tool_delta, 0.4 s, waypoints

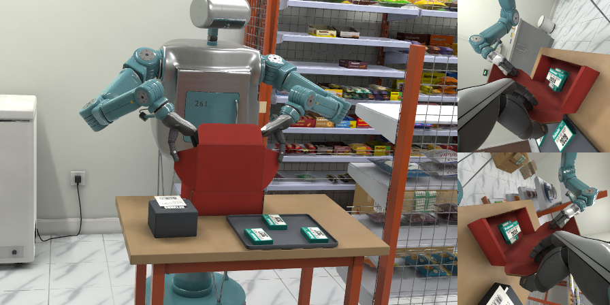R -95 483 1845, 14 90 -42, 94 1 34, 41, tips 14 18 124, 21 74 126, 4 75 125. L 166 483 1913, 8 90 -44, 99 -1 16, 42, tips 14 -18 125, 21 -74 125, 4 -75 125. Base. Camera 1462, 2 24 97, 100 -7 0

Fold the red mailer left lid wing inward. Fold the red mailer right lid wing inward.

R512521494515500535498t502501500i500500500m500500500 L512479494485500465497t501496499i500502500m500501500 B500500500
